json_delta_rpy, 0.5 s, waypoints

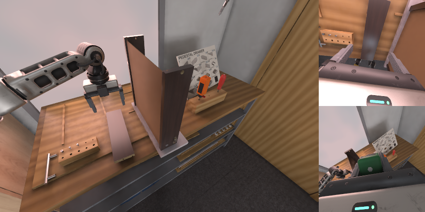R 415 -220 671, 87 0 -49, 0 -100 0, 42. L 530 162 203, 0 0 -100, 30 -95 0, 105. Base. Camera 124 -9 541, 75 -8 -66, -10 -99 0

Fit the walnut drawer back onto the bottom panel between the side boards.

{"right": {"position": {"x": -0.4, "y": 0.2, "z": 0.8}, "rotation": {"roll": 0.0, "pitch": -0.1, "yaw": 0.0}, "grip": 0.29}, "left": {"position": {"x": 0.2, "y": 1.3, "z": -169.4}, "rotation": {"roll": 0.0, "pitch": 0.0, "yaw": 0.6}}, "base": {"forward": -0.3, "left": 0.0, "turn_left": 0.0}}
